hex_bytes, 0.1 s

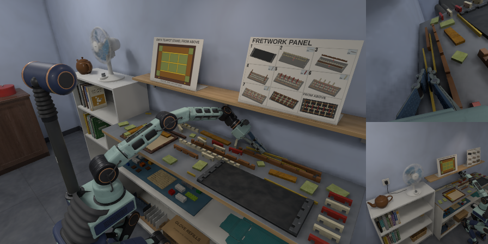R 400 678 1025, 68 60 -42, -61 13 -78, 5. Base. Camera 694, -2 43 90, 100 4 0

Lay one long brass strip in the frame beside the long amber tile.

8247FA7E580A7FE80FFF3800800800
